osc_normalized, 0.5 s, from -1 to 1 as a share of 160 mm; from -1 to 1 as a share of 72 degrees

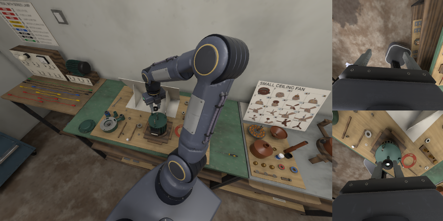R 376 -335 252, 0 0 -100, -27 -96 0, 31. L 436 400 324, 0 -1 -100, 26 -96 1, 92. Base. Head -46 52. Camera 25 -55 792, 43 -45 -78, -72 -69 0

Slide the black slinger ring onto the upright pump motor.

[-0.069, 0.015, -0.104, 0.000, 0.000, 0.000, 0.99, 0.000, 0.000, 0.000, 0.000, 0.000, 0.000, -0.67, 0.000, 0.000, 0.000, 0.000, 0.000]
